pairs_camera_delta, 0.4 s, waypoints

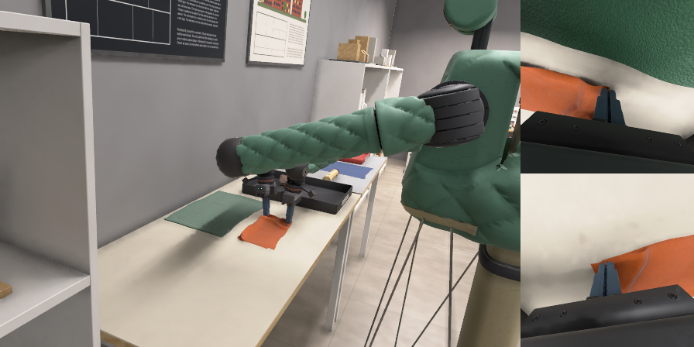R 113 183 1569, -13 96 26, -39 19 -90, 2. L 26 160 1623, 3 99 10, 40 -11 91, 2. Base. Camera 618, 8 -96 -28

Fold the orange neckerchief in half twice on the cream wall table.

R: position x=+6 y=-3 z=+13 rotation rx=+0.0 ry=+0.0 rz=+0.1 grip=+35 | L: position x=+0 y=+1 z=+1 rotation rx=+0.0 ry=-0.2 rz=+0.0 grip=+2 | base forward=+0 left=+0 turn_left=+0.0
